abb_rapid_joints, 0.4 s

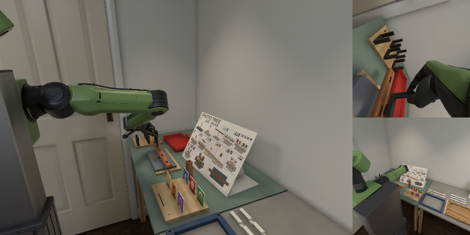R joints -33 85 114 -68 62, 413 -568 139, -1 -70 -71, 96 -21 20, 0, tips 11 39 124, 18 55 125, 7 43 66, -10 37 58. Torso joints 687. Base. Camera -651 -320 558, 90 -34 -28, -36 -93 -3
MoveAbsJ [-33.0,84.7,114.3,-68.0,61.9], vmax, fine, tool0;
g_MoveTo 0.0;
Set_thumb [10.6,38.8,123.8];
Set_index [18.0,55.2,125.2];
Set_middle [6.7,43.4,66.4];
Set_ring [-9.6,37.4,58.4];
Set_torso [686.7];
Set_base [0.0,0.0,0.0];

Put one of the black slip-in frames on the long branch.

MoveAbsJ [-33.5,84.8,113.9,-67.5,63.9], vmax, fine, tool0;
g_MoveTo 0.2;
Set_thumb [17.1,58.0,117.0];
Set_index [19.7,36.0,116.6];
Set_middle [6.7,43.4,66.3];
Set_ring [-9.6,37.3,58.3];
